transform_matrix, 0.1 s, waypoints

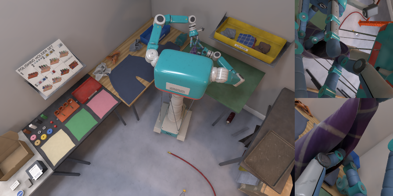R 416 -34 1117, 18 98 2, 98 -18 0, 0, tips 0 -6 125, 89 0 114, 0 6 128, -93 0 112. L 387 -28 1200, -50 -44 -75, -12 -82 56, 0, tips 0 -2 122, 83 0 119, 0 -8 128, -85 0 117. Base. Camera -792 -85 2350, 40 22 -89, 35 -93 -8
right matrix: -0.004 0.984 0.178 0.416 -0.015 -0.178 0.984 -0.034 1.000 0.001 0.016 1.117; gripper: 0.000; thumb: 0.000 -0.006 0.125; index: 0.089 0.000 0.114; middle: 0.000 0.006 0.128; ring: -0.093 0.000 0.112
left matrix: 0.859 -0.122 -0.497 0.387 -0.369 -0.820 -0.437 -0.028 -0.354 0.559 -0.750 1.200; gripper: 0.000; thumb: 0.000 -0.002 0.122; index: 0.083 0.000 0.119; middle: 0.000 -0.008 0.128; ring: -0.085 0.000 0.117
base: 0.000 0.000 0.000

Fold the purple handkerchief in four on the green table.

right matrix: 0.000 0.984 0.180 0.416 -0.018 -0.180 0.984 -0.034 1.000 -0.003 0.018 1.117; thumb: 0.000 0.000 0.122; index: 0.094 0.000 0.111; middle: 0.000 -0.003 0.124; ring: -0.093 0.000 0.111
left matrix: 0.859 -0.122 -0.496 0.387 -0.369 -0.821 -0.437 -0.028 -0.354 0.558 -0.750 1.201; thumb: 0.000 -0.015 0.113; index: 0.084 0.000 0.118; middle: 0.000 0.021 0.110; ring: -0.085 0.000 0.118
